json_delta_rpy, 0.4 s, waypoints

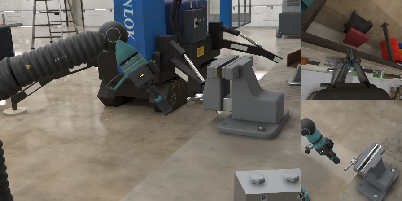R 514 -93 890, 50 -28 -82, 28 95 -15, 0. Camera 209 -1043 1198, 26 93 -27, 96 -28 -5

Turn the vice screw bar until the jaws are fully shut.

{"arm": {"position": {"x": 26.1, "y": -12.1, "z": 41.0}, "rotation": {"roll": -8.8, "pitch": -25.5, "yaw": -8.5}}}
